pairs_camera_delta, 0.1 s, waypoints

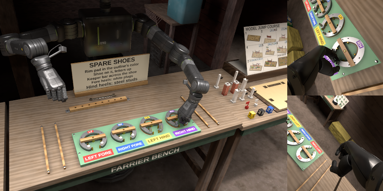R -346 17 989, -7 80 59, 69 46 -55, 10, tips 17 29 106, 17 65 108, 7 43 74, -10 40 66, -22 39 59. L 235 129 1320, 26 65 71, 83 -52 18, 17, tips 15 -31 124, 24 -63 125, 6 -63 126, -10 -40 61, -22 -40 56. Base. Camera 920, 7 -81 -59

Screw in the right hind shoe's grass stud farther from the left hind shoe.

R: position x=+0 y=+0 z=+0 rotation rx=+0.0 ry=-0.4 rz=-0.2 grip=+1 thumb thumb_x=+0 thumb_y=+0 thumb_z=+0 index index_x=+0 index_y=+0 index_z=+0 middle middle_x=+0 middle_y=+0 middle_z=-1 ring ring_x=+0 ring_y=+0 ring_z=+0 little little_x=+0 little_y=+0 little_z=+0 | L: position x=+1 y=+0 z=+0 rotation rx=+4.1 ry=-44.5 rz=-32.8 grip=+1 thumb thumb_x=+0 thumb_y=+0 thumb_z=+0 index index_x=+0 index_y=+0 index_z=+0 middle middle_x=+0 middle_y=+0 middle_z=+0 ring ring_x=+0 ring_y=-1 ring_z=+4 little little_x=+1 little_y=+0 little_z=+2 | base forward=+0 left=+0 turn_left=+0.0
